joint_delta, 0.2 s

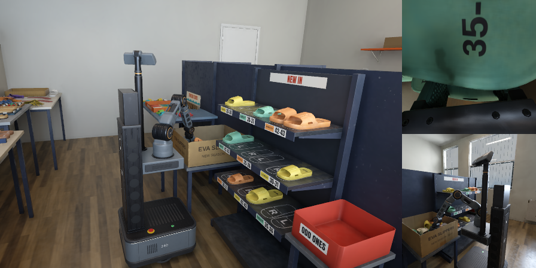R joints -46 48 101 30 15 -74, 408 389 627, 13 31 -94, -99 -1 -14, 65. Torso joints 326. Base. Camera -403 -1671 1375, 39 88 -27, 92 -40 3

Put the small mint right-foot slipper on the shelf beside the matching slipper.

R502475506463515537490 B500500500
